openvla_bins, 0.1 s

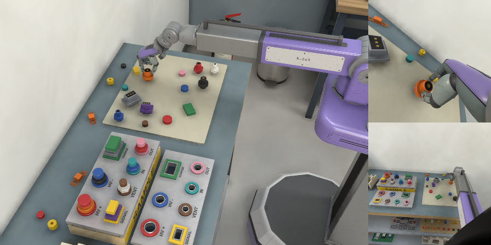R -155 -218 1632, -1 69 73, -96 -22 20, 8, tips 15 26 122, 16 65 123, 6 34 82, -8 30 74, -17 31 65. Base. Camera 1086, 1 -69 -72

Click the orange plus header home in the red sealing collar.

128 124 124 128 128 128 0 128 128 128 128 128 128 128 128 127 128 128 128 128 127 127 128 128 128
